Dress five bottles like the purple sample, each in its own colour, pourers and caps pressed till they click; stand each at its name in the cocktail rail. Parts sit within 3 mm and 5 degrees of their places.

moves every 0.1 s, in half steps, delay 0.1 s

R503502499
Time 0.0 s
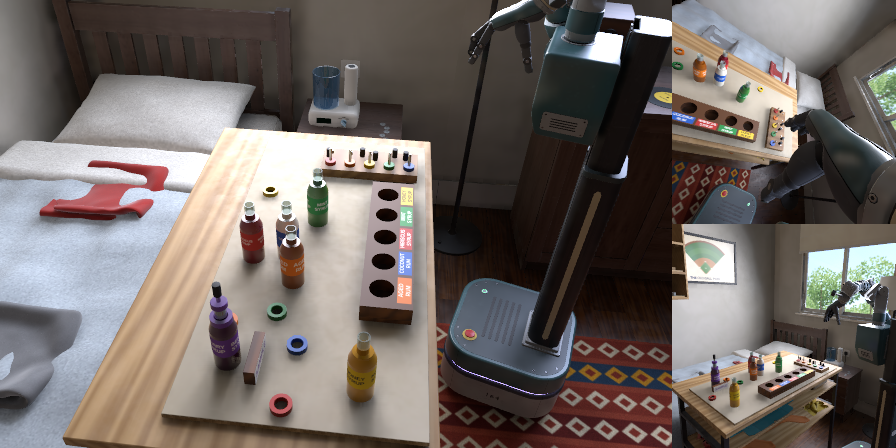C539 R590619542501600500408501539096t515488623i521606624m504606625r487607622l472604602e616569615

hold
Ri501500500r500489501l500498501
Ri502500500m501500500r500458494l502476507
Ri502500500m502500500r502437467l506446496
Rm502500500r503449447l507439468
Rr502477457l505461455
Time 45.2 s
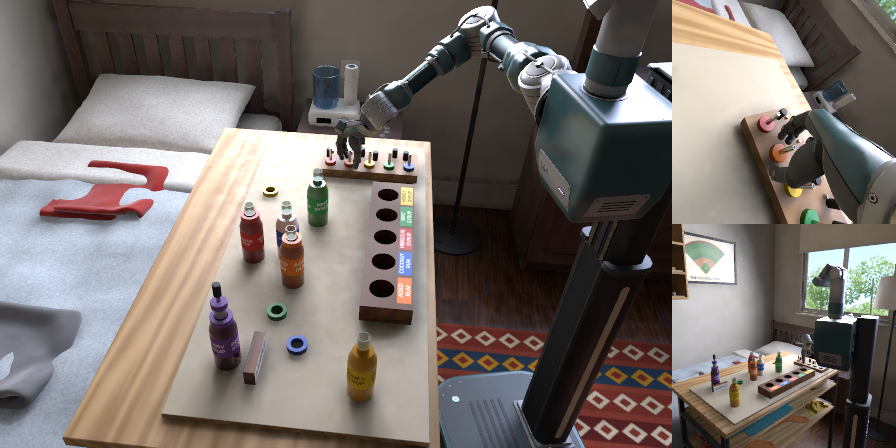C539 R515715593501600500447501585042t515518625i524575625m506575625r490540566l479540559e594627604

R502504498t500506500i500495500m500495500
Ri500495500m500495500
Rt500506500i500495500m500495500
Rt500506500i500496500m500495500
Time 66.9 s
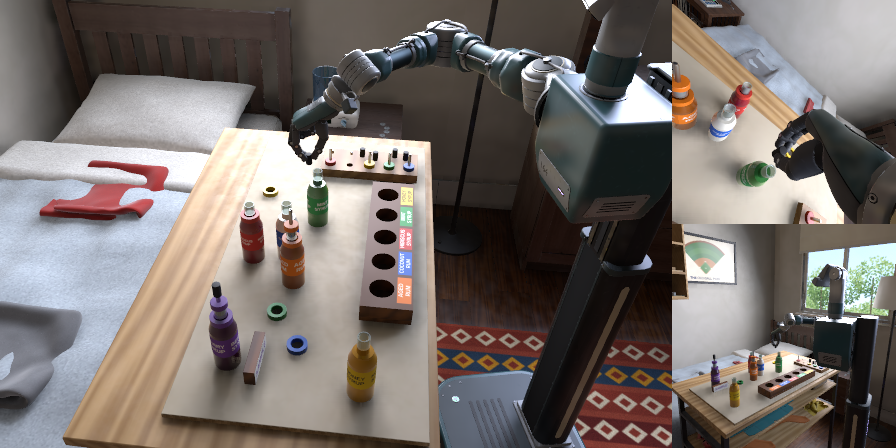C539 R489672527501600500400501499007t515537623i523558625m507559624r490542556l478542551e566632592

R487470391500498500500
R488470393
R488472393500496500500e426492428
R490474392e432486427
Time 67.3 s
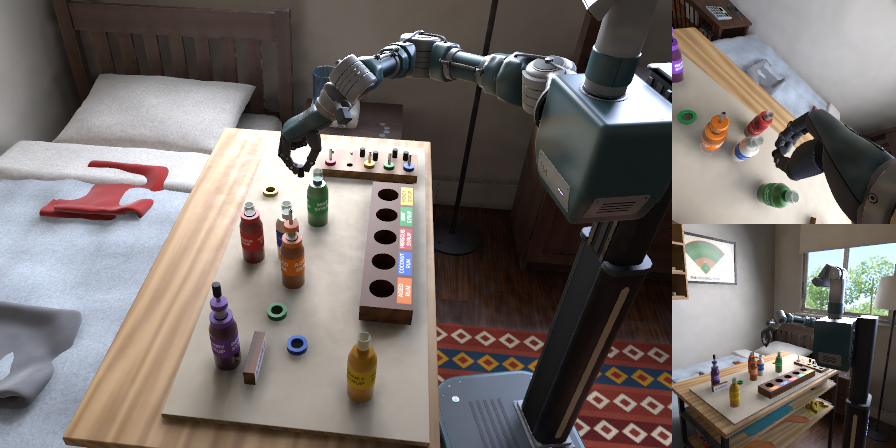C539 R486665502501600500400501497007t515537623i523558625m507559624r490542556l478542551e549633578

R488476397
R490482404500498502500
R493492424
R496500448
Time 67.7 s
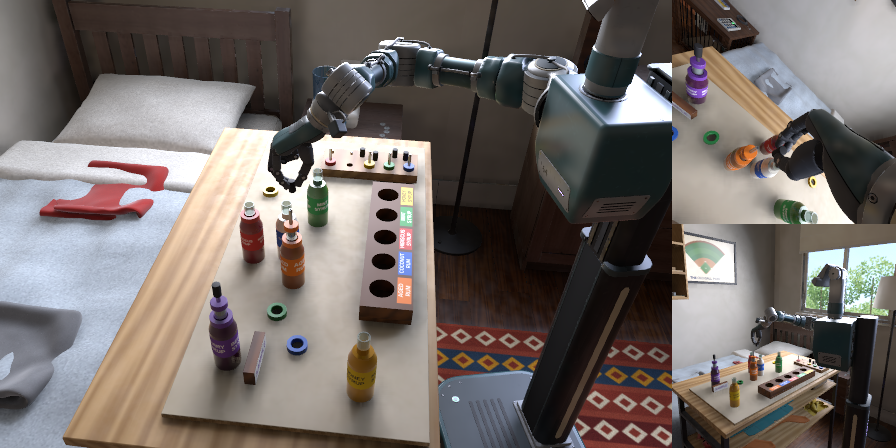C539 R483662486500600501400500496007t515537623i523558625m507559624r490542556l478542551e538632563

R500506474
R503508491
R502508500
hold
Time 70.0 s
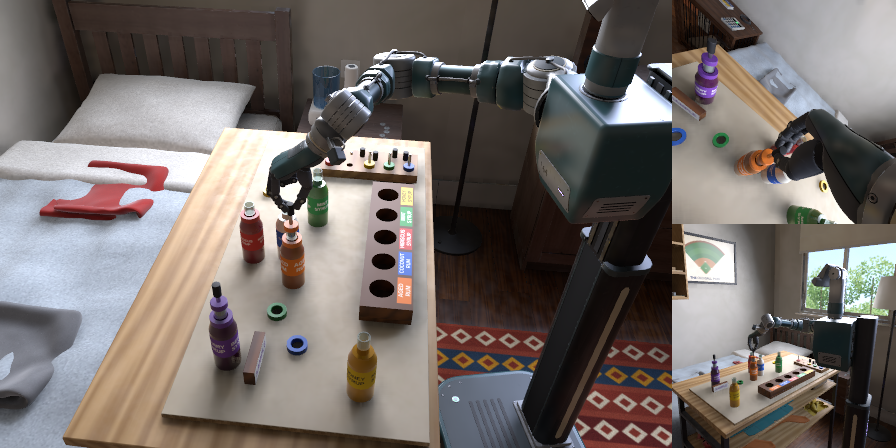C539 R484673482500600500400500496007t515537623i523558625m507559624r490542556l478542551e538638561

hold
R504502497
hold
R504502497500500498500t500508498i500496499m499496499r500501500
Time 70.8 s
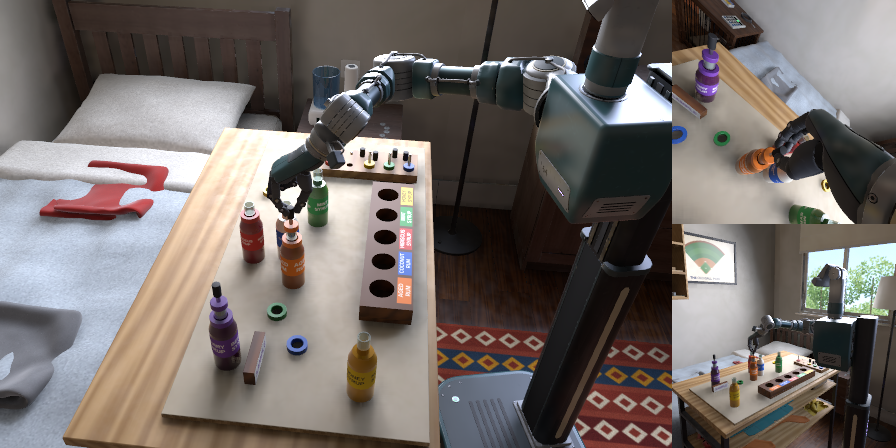C539 R484674482501600500400501496007t515537624i524558625m506559625r490543556l478542551e538638561

R502478500t500499500i500501500m500501500e499482504
R502478502t500499500i500502500e499480504
R502484500t500498500i500502500m500502500
Ri500502500
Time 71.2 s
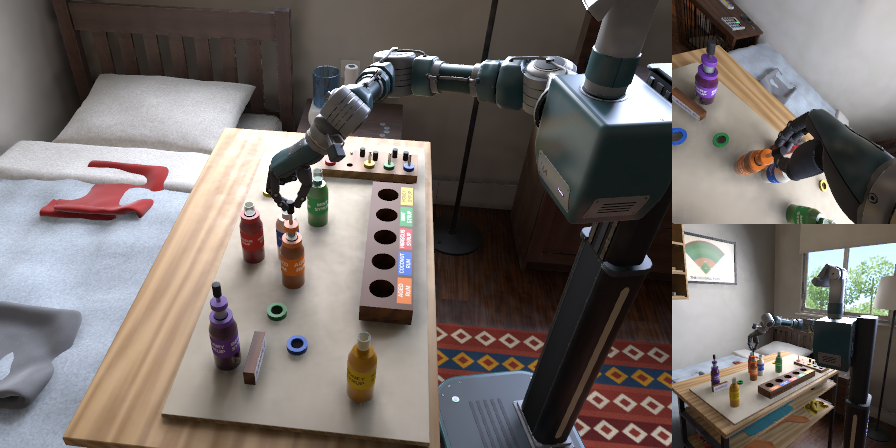C539 R484669483501600500400501496010t515535624i524560625m506561625r490543556l478542551e537635561

hold
Rt500501501i500498501m501498501r500497510l501497508
Rt500503501i500496501m501496501
Ri500495500m500495500l500498507
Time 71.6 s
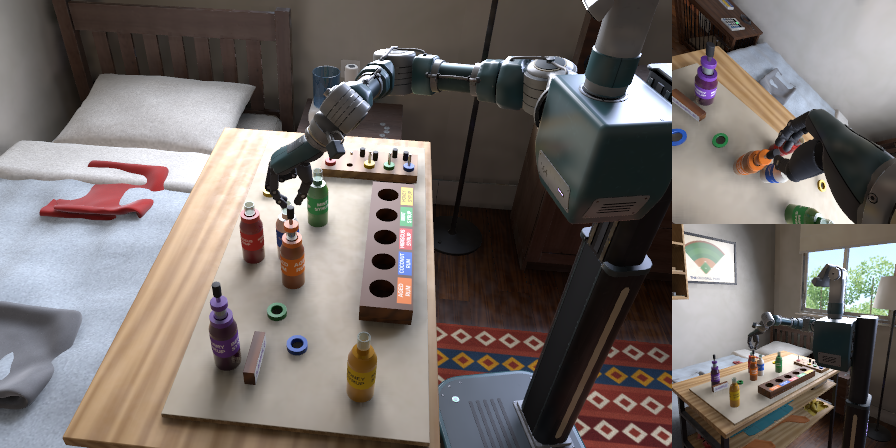C539 R483669483501600500400501496011t515534624i524560626m506561626r490541561l479540555e537635561

Rt500505500i500493499m500494499
Rt500505500i500493500m500494500
Rt500505500m500495500
Rt500502499i499498499m500499499
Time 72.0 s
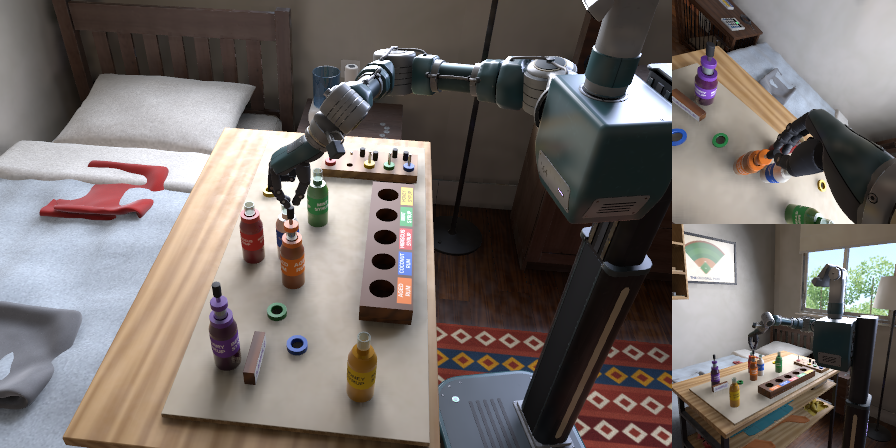C539 R483669483501600500400501496000t515540625i524553626m506554626r490540566l478539560e537635561

R504510497t501509497i498494498m500496498r500500499l500500499
R504520497t502515495i498492497m499493497r500500497l501500497
R504530499t502515495
R504536501t501505499i500500499m500498500r500500497l501501497
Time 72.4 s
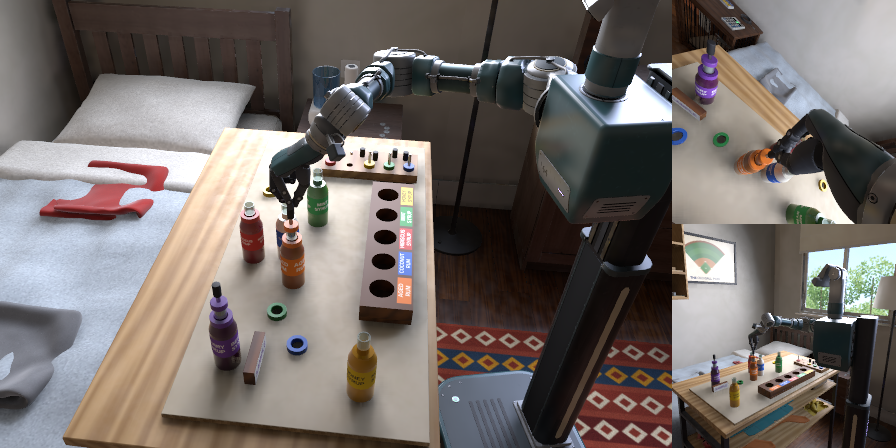C539 R483671483501600500400501496000t514542624i523548625m506550624r490540564l479539558e538636561

R506544501t502509497i499498499m500498500r500500497l501500497
R506550501t502515495i498496498m500496499r500500497l500500498
R506552501t502517493i498494497m500495498r500500497l500500498
Rt503517493r500500497l500501498
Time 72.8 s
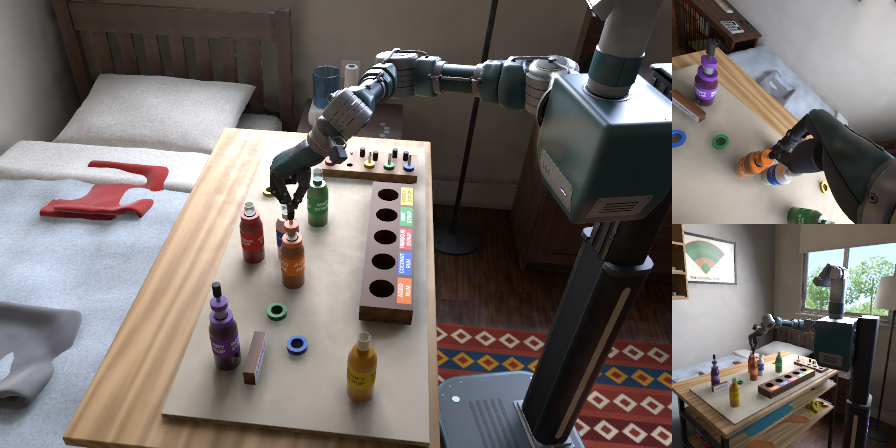C539 R484671482498600499400498496000t514543624i523548625m506549623r490540561l479539555e538637561

hold
Rr500501498l500501498
hold
R504548501t503519492i498493496m499493498l500501499
R502536502t504524490i497491495m499491497r499501499l500501499
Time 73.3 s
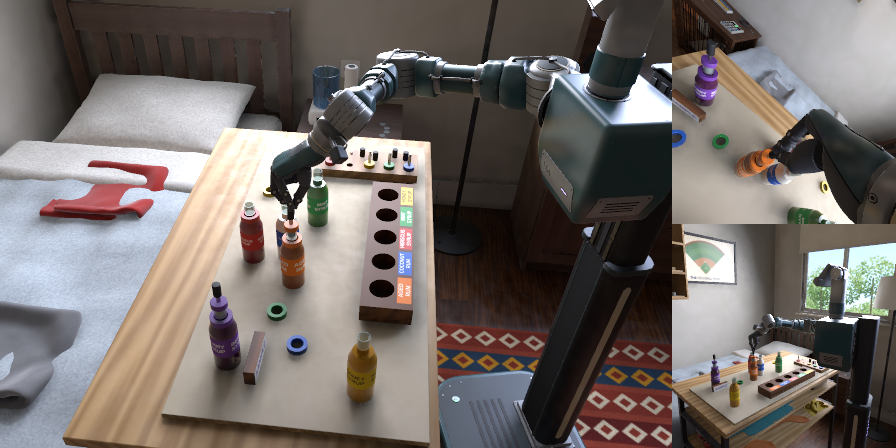C539 R484671482499600499400499496000t514543624i523548625m506550622r490541557l479541552e538637561

R500522502t504524489i497491495
R500510500r500501499l500501499
R500500500t503522490i498492496m499492497
R502494500t502511495i499499498m499500499r500500501l500499501
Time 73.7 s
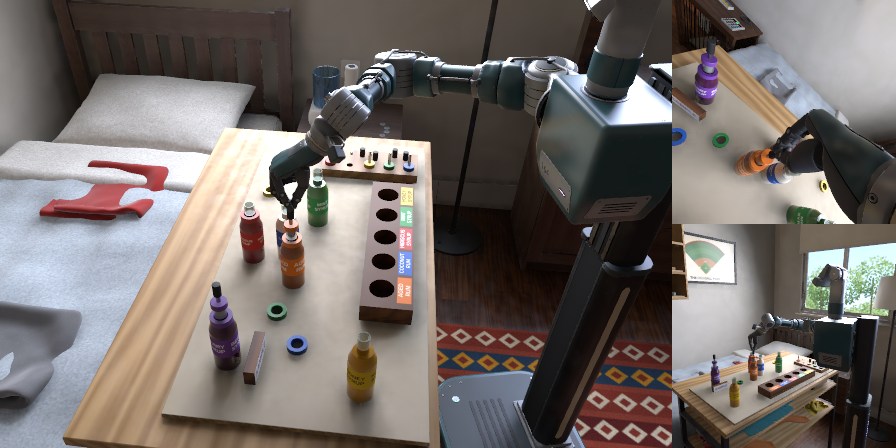C539 R483671483501600500400501496000t516544624i525549625m507549624r490542556l478542551e538637561

R504490499t500491500i500512501m500513502r500499504l500499503
R504490499t499477501i500522501m501522502r500499508l501498507
Rt499475502m501521502r500499507l501499504
R504496497i499514500m499514500
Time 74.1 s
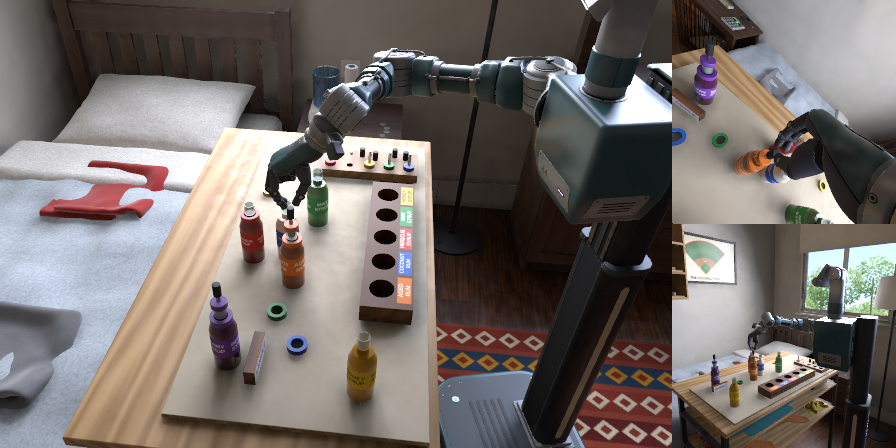C539 R483669483501600500400501496027t515526625i525568626m508569626r490540563l479540557e538636561

R504500497t500493500r500500502l500500502
R504508497r500500502
R502520498
R502532498l500500501e502506502
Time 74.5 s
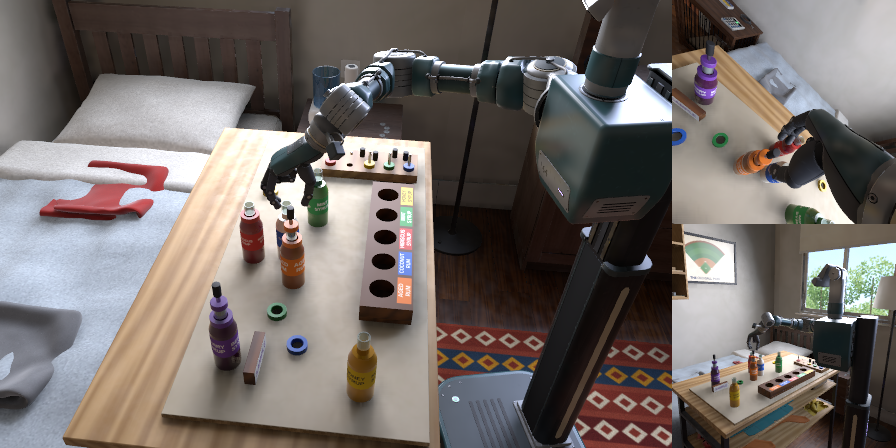C539 R483671483501600500400501496039t515520625i523574626m506575625r490540566l478540558e538637561

R501540496e502508502
R504544497
R504546497
R504550497l501499501
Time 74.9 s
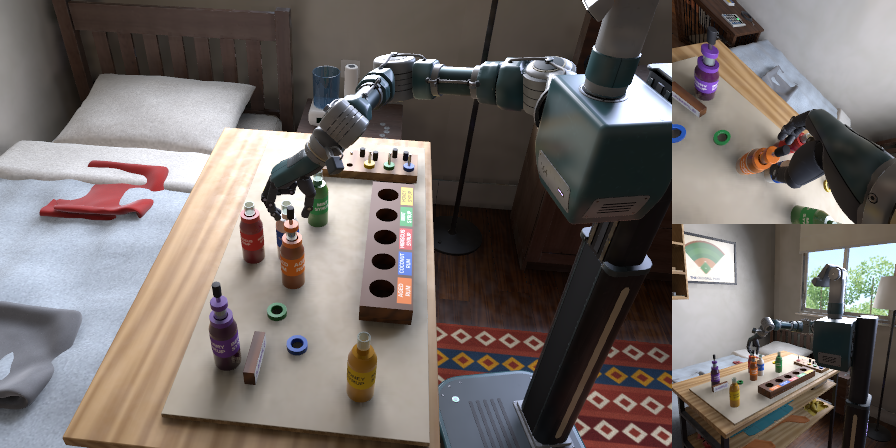C539 R483679483501600500400501496040t515520625i523574626m506575625r490540566l478540559e538640561

R502554498
R502544498
R502532500
R504518499
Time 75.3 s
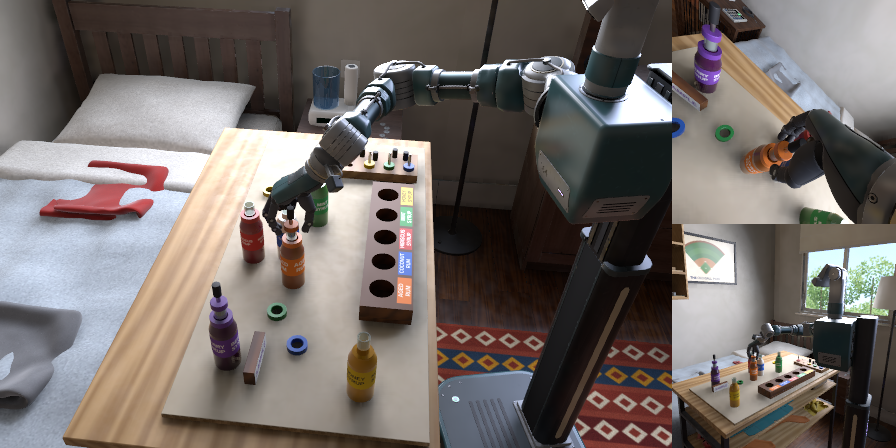C539 R483688483501600500400501496040t515520625i523574626m506575625r490540566l479539560e539644561

Rt500503500i500497500m500498500
R502504498t500509500i500491500m500492500
Rt500512500i500488500m500488500
R502504498t500510500i500494500m500489500
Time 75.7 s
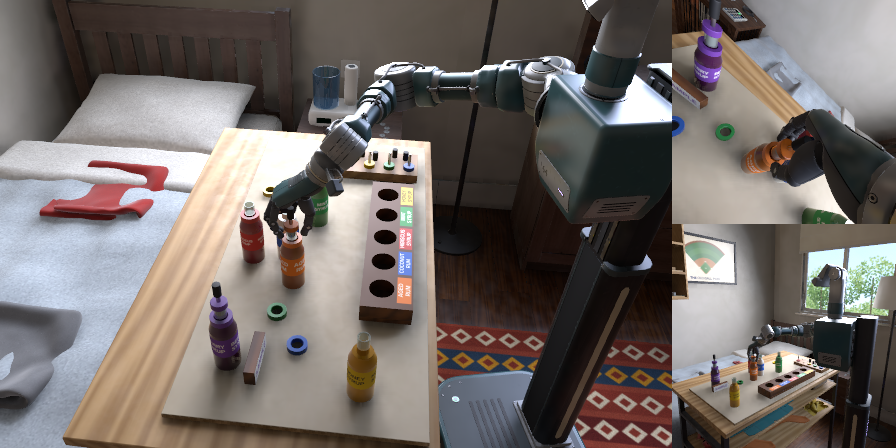C539 R483689483501600500400501496025t515527625i523566626m506568625r490540566l479539560e540645561

Rt500505500i500495500m500495500
Rt500502499i500497499
Rt501511496i499492498m500495498r500500497l500501498
Rt502520493i498488496m499491496l500500497
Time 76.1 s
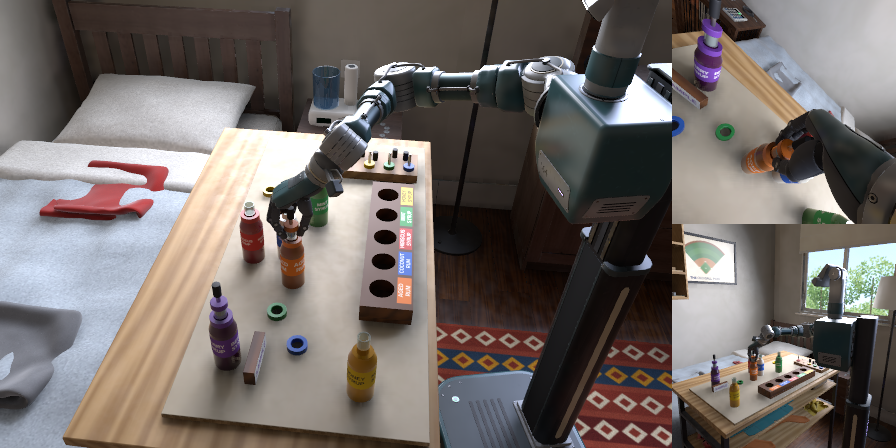C539 R483689483501600500400501496017t515531624i524563626m506563625r490540566l479539559e540645561

R504502497t502516495i499491497m500493497r500500497
Rt502516495i499490497m500492497r500500497l501500497
R502500498r500500497
R502496498r500500497l501501498
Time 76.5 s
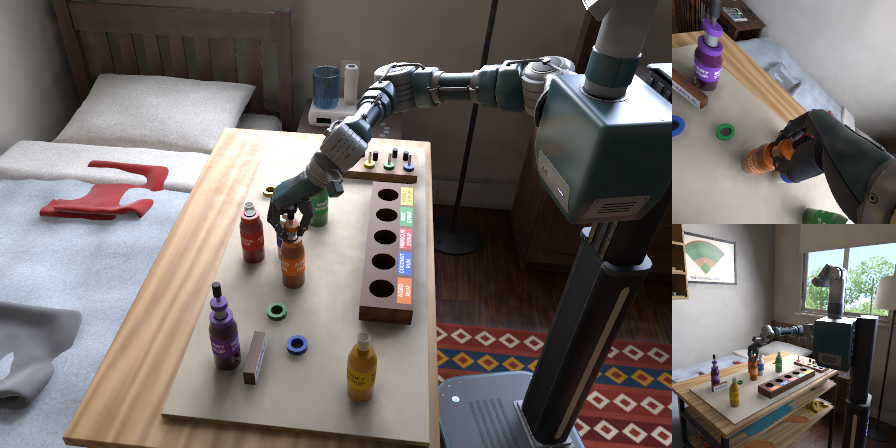C539 R483689483501600500400501496015t515532624i524561625m506562625r490540562l479539556e540645561

R506488497r500500497l500500498
R511480494
R521472491t503519493i498489496m499492496r500501497l500500498
R529470490500498502500t503521492i498488496m499491496l500501498e496480503
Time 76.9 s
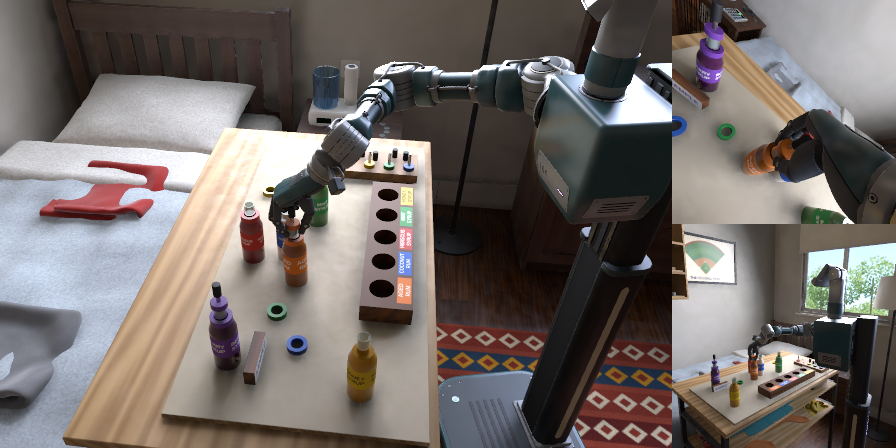C539 R485686482501600500400501496015t515532624i524561625m506562625r491540559l479539553e539644561

R534470487500492500500t503523491i497487495m499490495
R538472486500486500500m500489495r499501499l500501499
R538478486502478498500r499501499l500501499
R536482486502470498500
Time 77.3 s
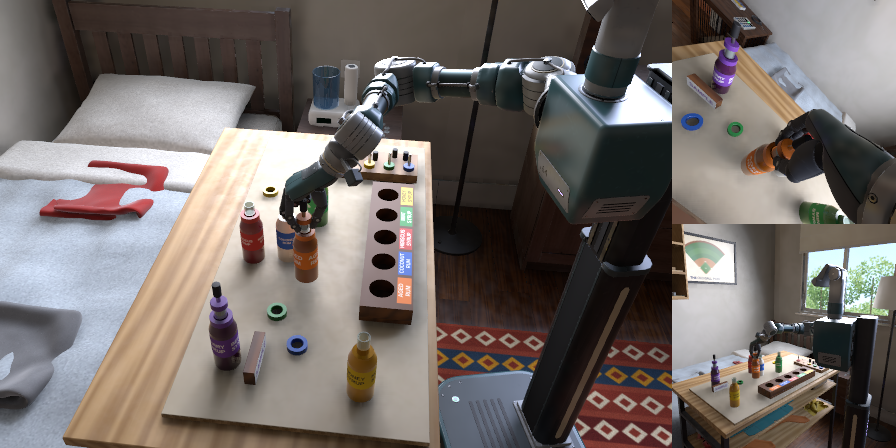C539 R492681479501600500401501486014t515532624i524561625m506562625r490541557l479541552e540641563

R536484484502464498500
R538486484502462498500t503522492m499490496r500501499
R542486483502462498500
R544484483502462498500t503521493i498488496m499491496r500501499l500501500
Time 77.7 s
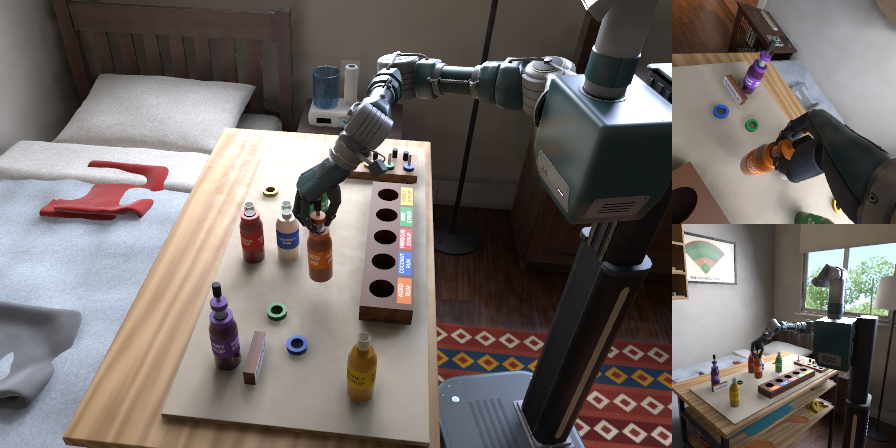C539 R500678477503600502408503461014t515532624i523561625m506562625r490542556l478541551e541640566

R548484481502460498500
R551484478502460498500t503519493e504484512
R552484480502462498500t502518494i498489496m500492496e503484510
R552484480502462498500t502516495m500493497e501484506
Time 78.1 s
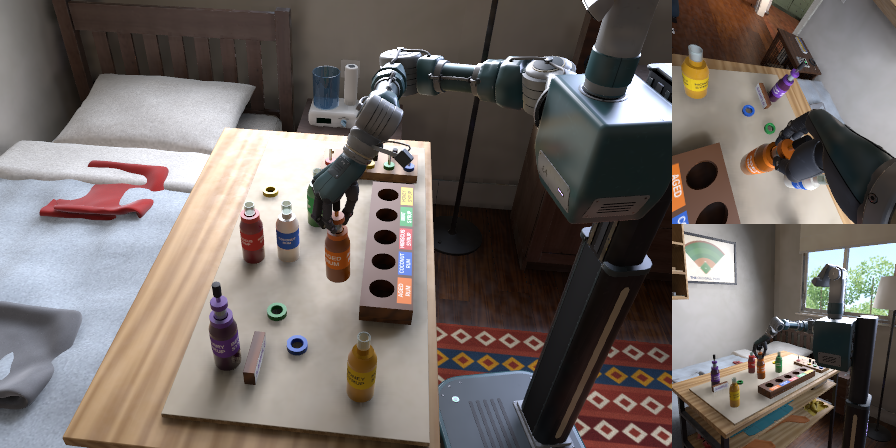C539 R510675473503600504422505437014t515532624i523562626m506562625r490543556l478542551e542638568

R546486481501462496500e501490506
R542488482501460496500e498490500
R538488484502462498500t502517494i499490497e498488500
R538490486502464498500
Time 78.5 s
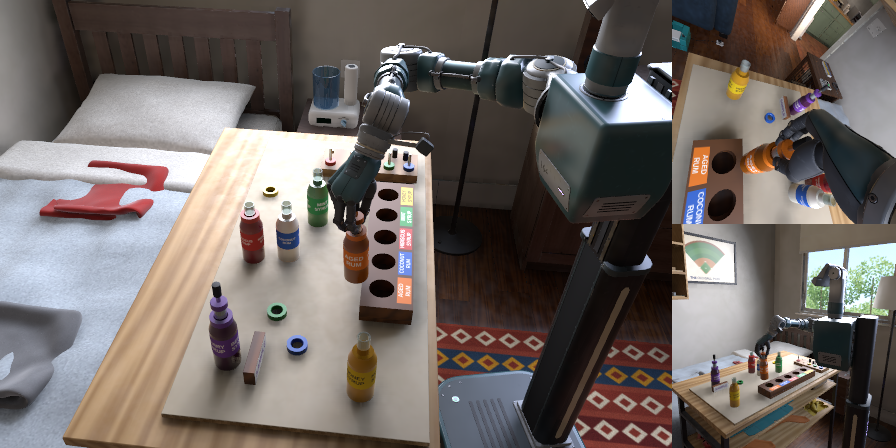C539 R518672470504600506443507418015t515532624i523562625m506562625r490543556l478542551e542636568

R536490486502468498500
R538492484502474498500t502518494i498489496m500492496
R538496484500482498500
R538498484500490500500
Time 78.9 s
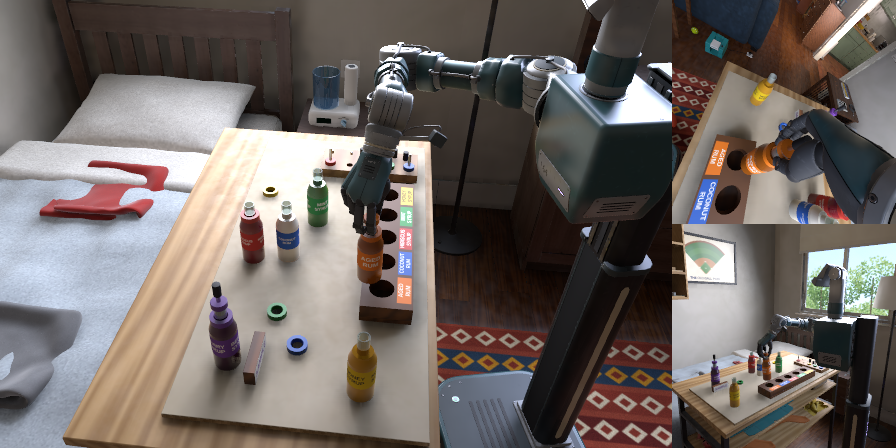C539 R525671467504600507460508409014t515532624i524561625m506562625r490543556l478542551e541636567

R533502489500496500500t502519493i498488496
R525504490t502520493m500491496
R513504494
R507504495i498487496
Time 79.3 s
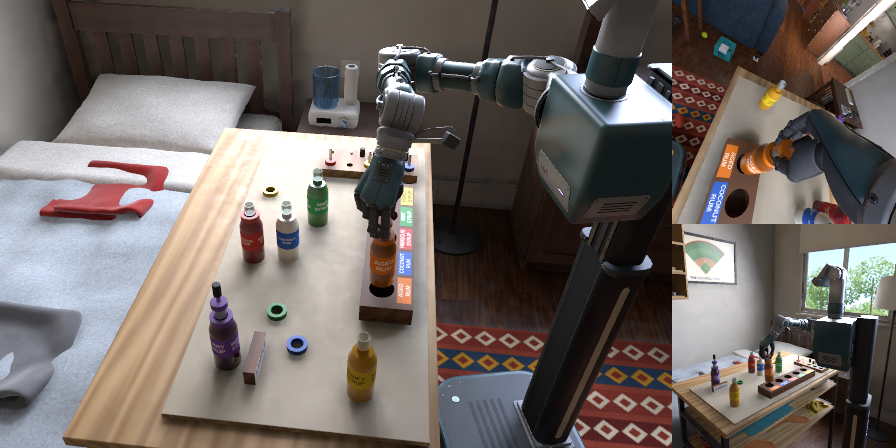C539 R530671466504600507461508408014t515532624i524561625m506562625r490543556l478542551e540636566

hold
Ri498488496
Rt502518494m500492497
Rt502517494i497489496
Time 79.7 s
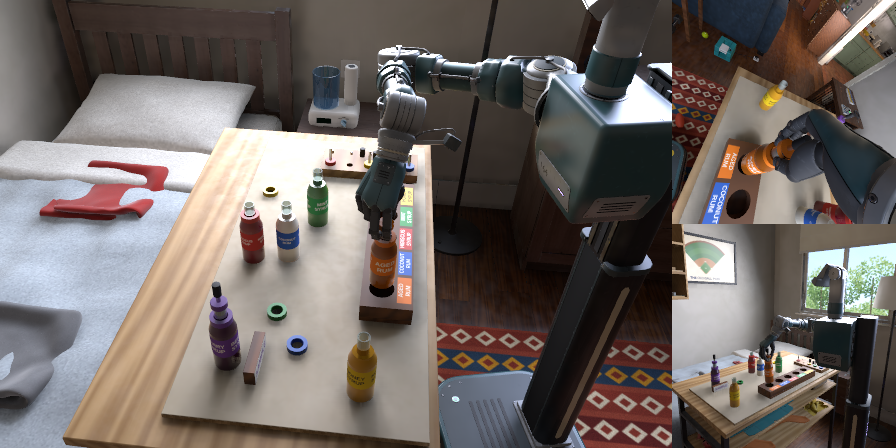C539 R530672465504600507461508408014t515532624i525561626m506562625r490543556l478542551e540636565

Rt502515495i497490496m500493497
R504504497t502514495
R504512497t502514496i498491497m500494497
R504520497t503518494i499490497m500492497
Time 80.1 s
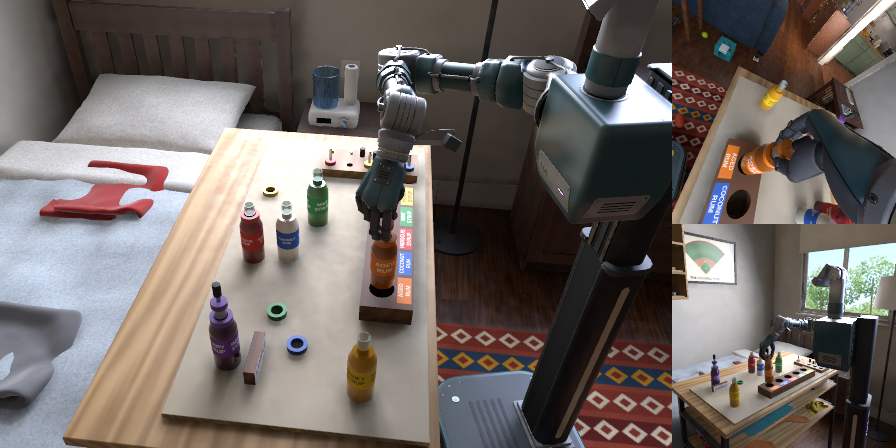C539 R531673465504600507461508408015t514531624i523561625m506562625r490543556l478542551e541637565

R502522498t503522492i498488496m499491496
R502524498t503523491i498487495
R504524497t503521492
R504524497t503520493
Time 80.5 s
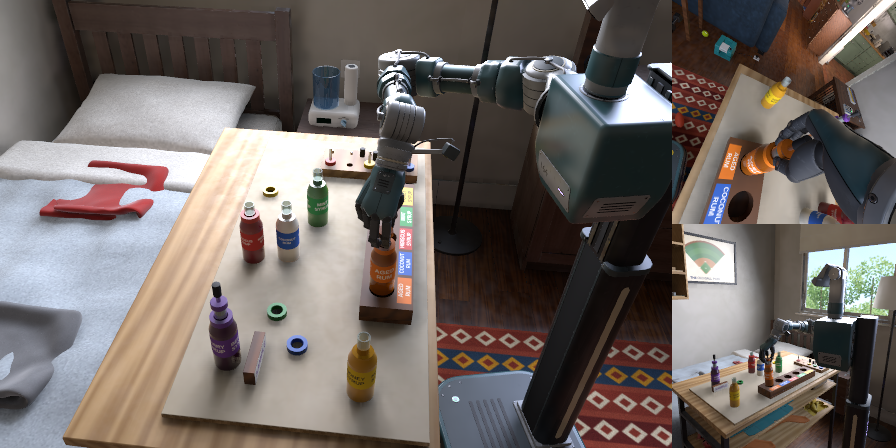C539 R531678465504600507461508408014t515533624i524561625m506562625r490543556l478542551e541640566

R504518497
R502510498
hold
hold
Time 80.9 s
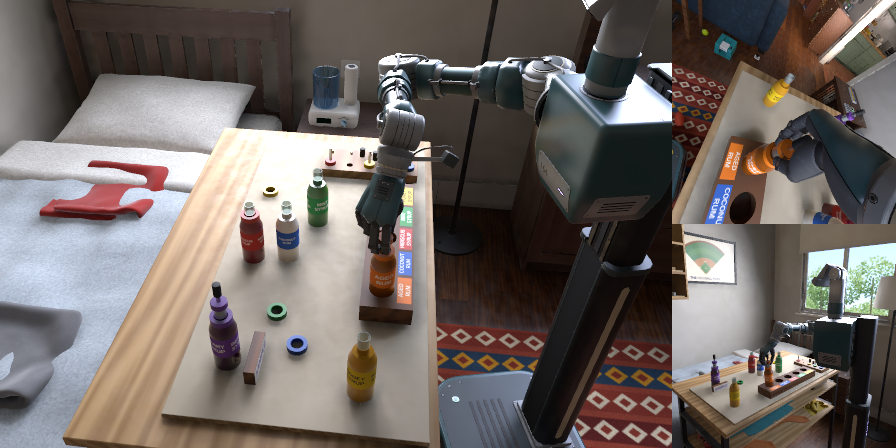C539 R531681465504600507461508408014t515532624i524561625m506562625r490543556l478542551e542641566

hold
R505504503496500503500
R507510507492500503500
R508516511488500504500
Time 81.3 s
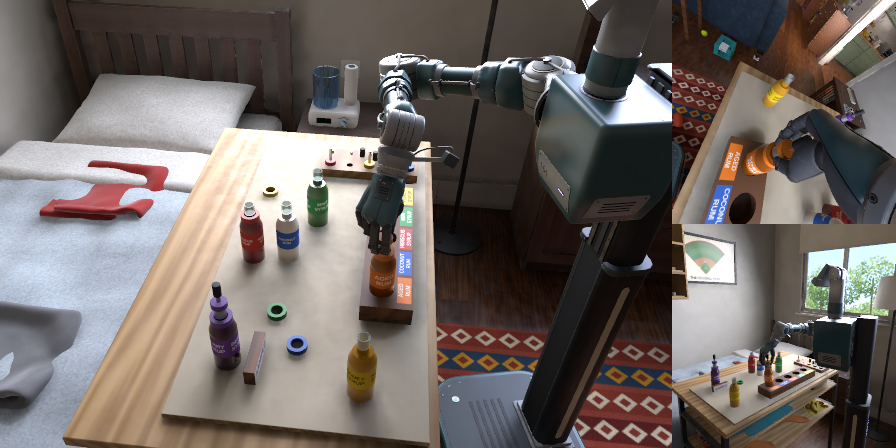C539 R531682466503600505461505408014t515532624i524561625m506562625r490543556l478542551e543642568

R507518509489500506500
R505520505
R504518499t503519494i498488496
R502510498
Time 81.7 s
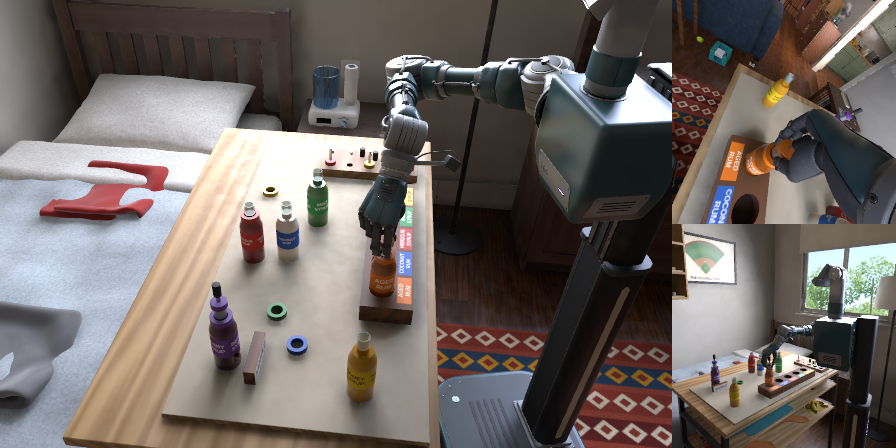C539 R532685467500600500461500408014t515532624i524561625m506562625r490543556l478542551e547645572

R502504498t502514495i498491497m500493497
R502502500t501505499i499497499m500498499
Rt500499500i500501500m500501500
Ri500502500m500502500
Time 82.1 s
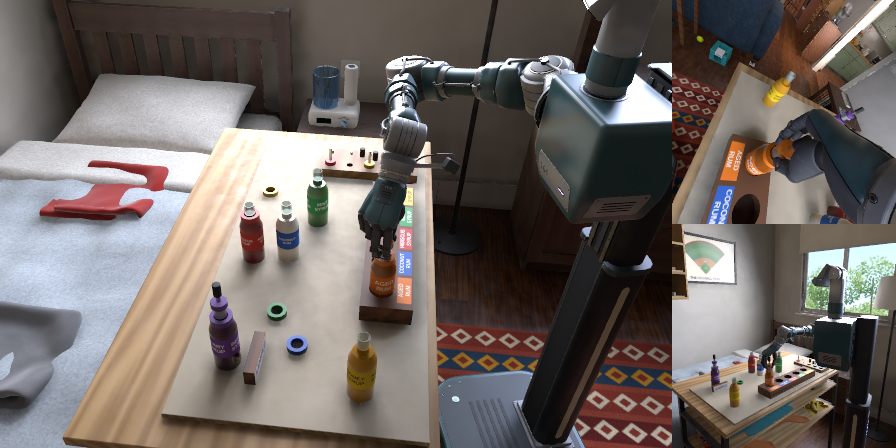C539 R532686467500600500461500408017t514531624i524562626m506562625r490543556l478542551e547645572

Rt500499500i500502500m500502500
Rt500498500i500502500m500503500
Rt500495500i500506500m500505500r500499501l500499501
Rt501493500i500507500m500506500r500497503l500500503
Rt501493500r500498506l500499504
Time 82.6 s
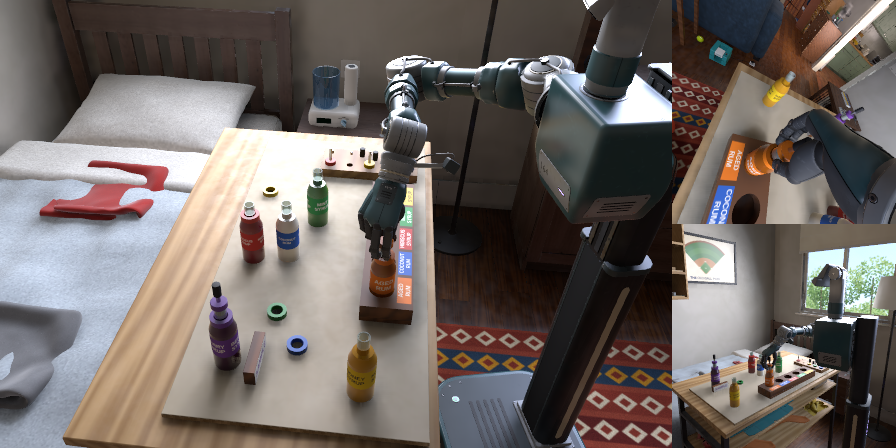C539 R532686467500600500461500408026t514526624i524567626m506567625r490542556l478542551e547645572

Rt501497500l501498506
R502500498t500499500i500502500m501502500r500500503
R502490498t500498500i500504500m501504500r500500502l500499502
R504474497r500500502l500500502
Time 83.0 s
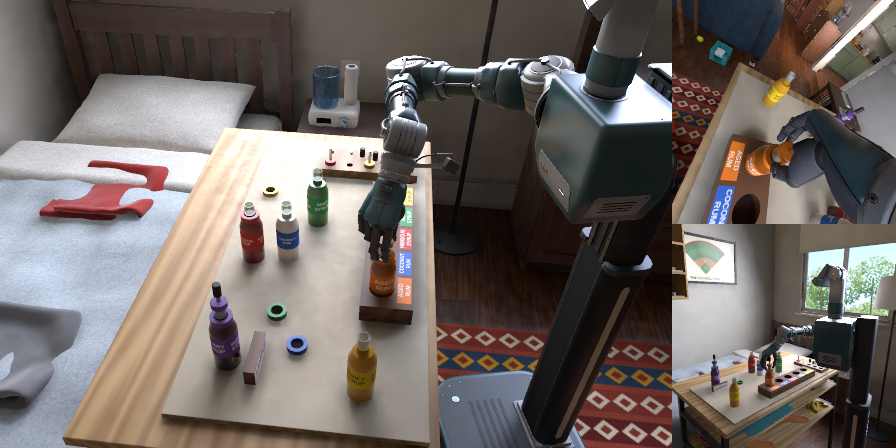C539 R532686467500600500461500408035t515522624i524571626m506571625r490540562l478540558e547645572

R504448499t500498500r500500502
R504428499r500500502e488454500
R502420498r500500502l501499501e486448498
R502426498r500500502
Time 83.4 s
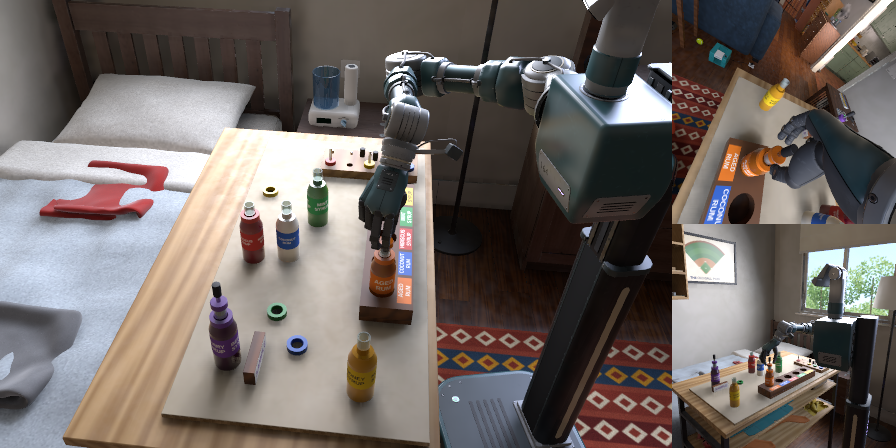C539 R532674467500600500461500408039t515520624i524574626m507574625r490540565l478540559e545638571

R493450497
R483478494
R462512492
R444536488t500497500i500502500m500503500
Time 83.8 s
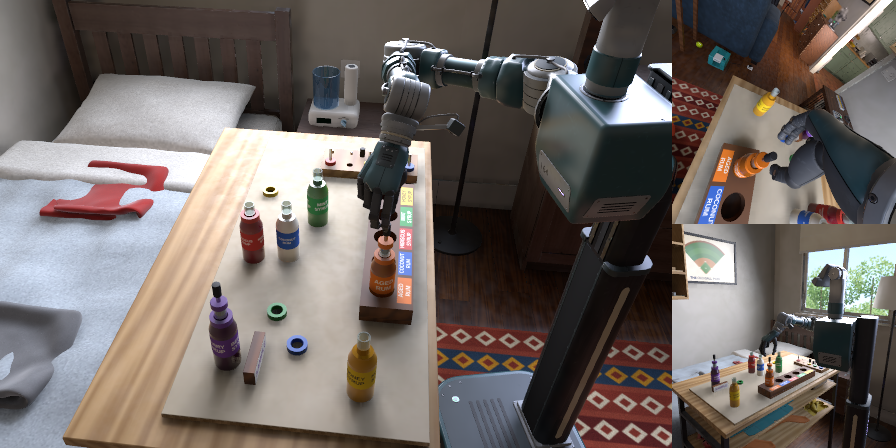C539 R529665467500600500461500408040t515520624i524574626m507574625r490540566l479539560e543635570

R427558487500502500500t500494500i500505500m500506500
R419568484500506500500
R415572485
R415574485500504502500
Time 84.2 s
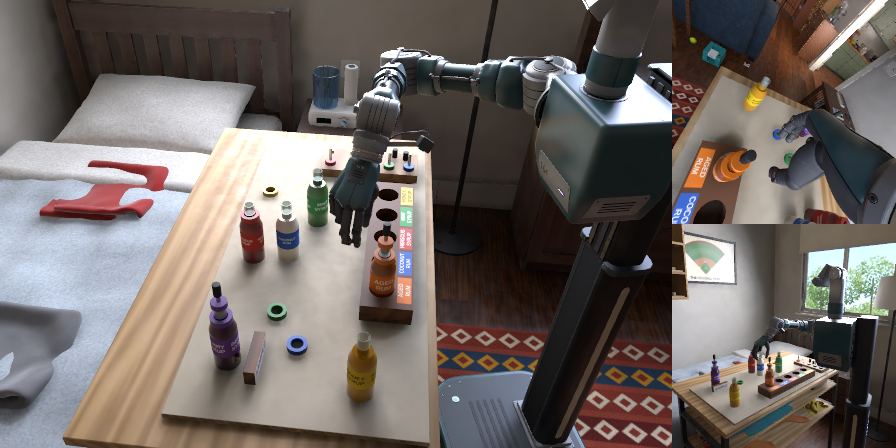C539 R513677464501600500459500409050t515515624i524579626m507580625r490540566l479539560e541641565

R415576485500504502500e487524468
R417574484500506502500e486522464
R417574484500506502500e485524458
R417574486500506502500e485526452
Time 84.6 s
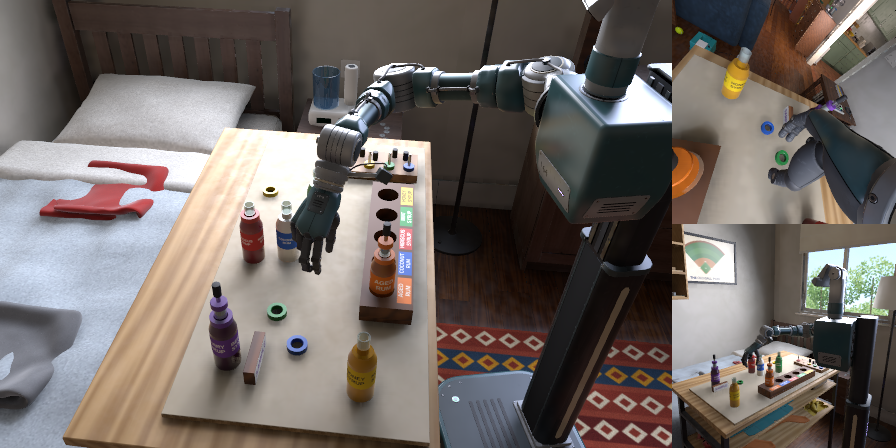C539 R495692461501600500456501410051t515514624i524579626m507580625r490540566l479539560e538647557

R423574485
R429570487500504502500
R448558490
R467542493
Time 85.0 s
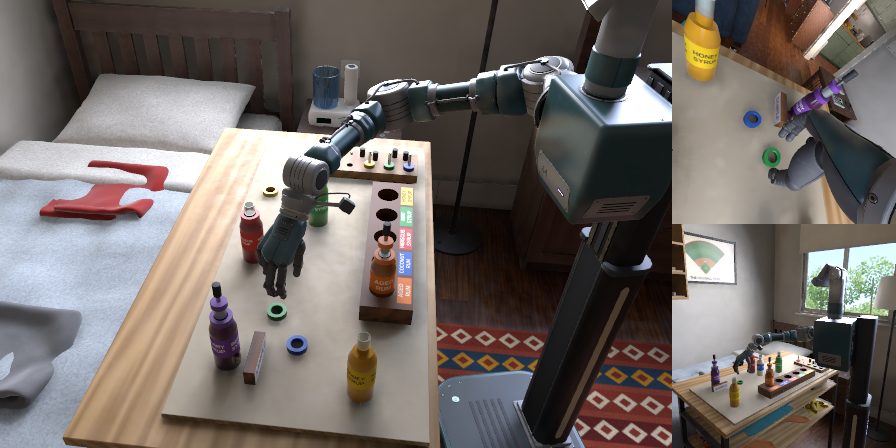C539 R480707459501600500454501411051t515514624i524579626m507580625r490540566l479539560e536653547

R485524496
R498514498
R502506498
hold
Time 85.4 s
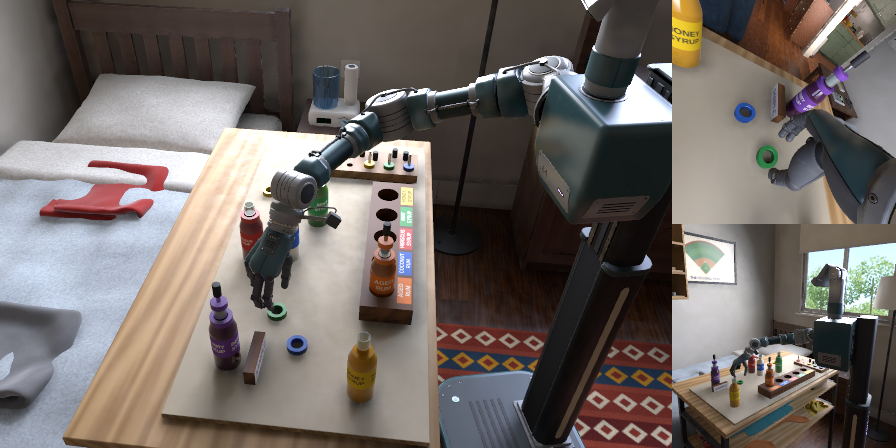C539 R476712458501600500453501411051t515514624i524579626m507580625r490540566l479539560e536654545

hold
hold
R504510497
R504520497
R504536499
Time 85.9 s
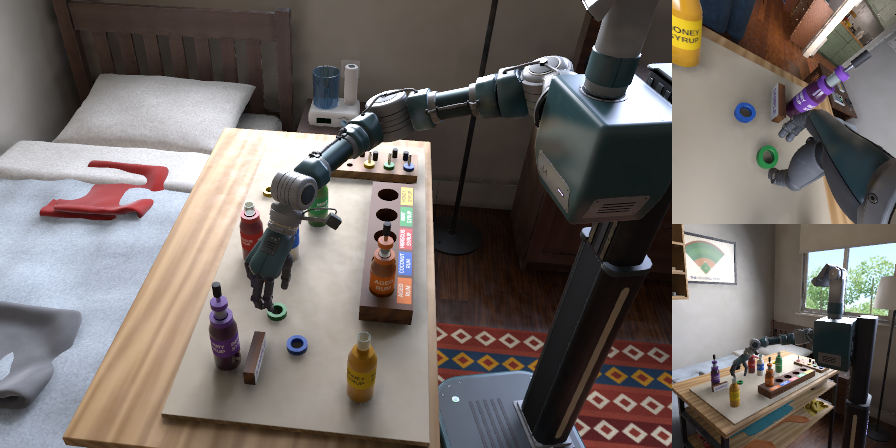C539 R477713458500600500453500411051t515514624i524579626m507580625r490540566l479539560e536655544

R502546500
R502544500
R502528498
R502514498
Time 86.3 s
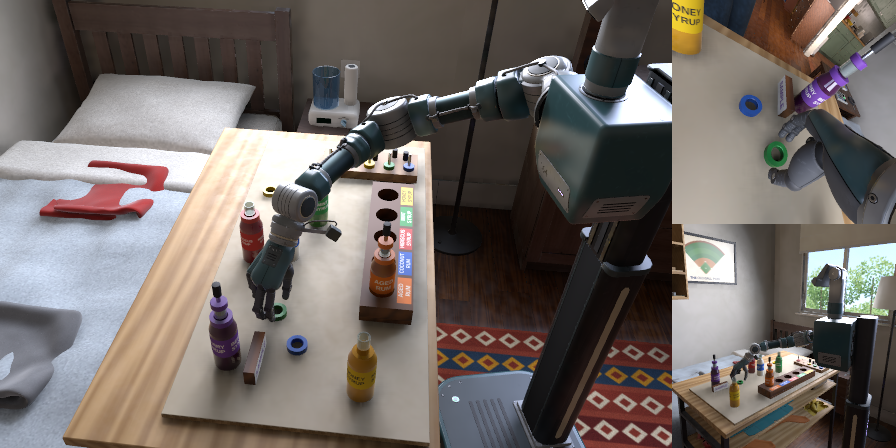C539 R477721458501600500454500411051t515514624i524579626m507580625r490540566l479539560e537659542

R502508498t500504500i500497500m500498500
Rt500507500i500495500m500495500
R502504500i500495500
Rt500505500i500494500m500495500
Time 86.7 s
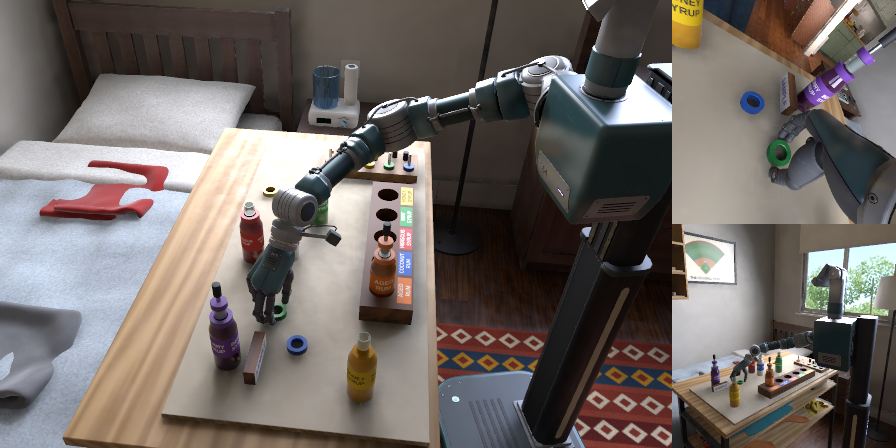C539 R476722458501600500453500411043t515519624i524576626m507577625r490540566l479539560e537659542

Ri500496500m500495500
R502500498t500503500m500499500
Rt501509498i499496499m499498499r500500498l500500498
R502498498t501515497i499494499m499496499r500500497l501500497
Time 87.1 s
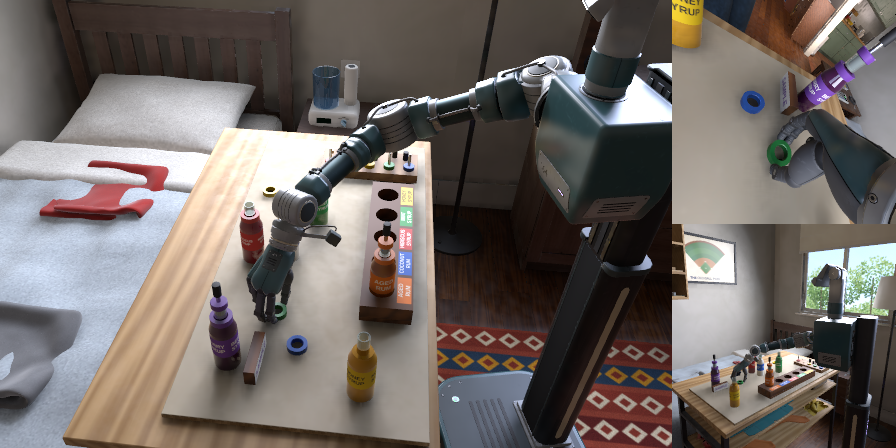C539 R476722458501600500453500411037t515521624i524572626m507574625r490540566l479539559e537659542

R502488500t501513497i499494498m500495498
R502474500t501513497i499491498m500493498r500500497l501501497
R502448500m500492498r500500497e490468514
R504424499500502500500m500493499l500500498e487456518
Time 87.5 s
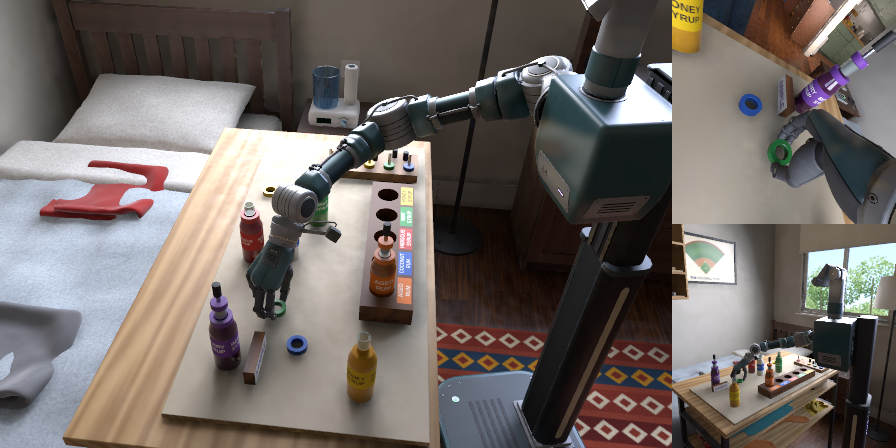C539 R476717458500600500453500411035t515523624i524572625m506573625r490540562l479540556e537657543

R505402507r500500497l500500498e490450526
R509394517500502500500e495450533
R510396539500504500500t501514497r500501497l500501498e501450546
R517408556500504498500e509454557
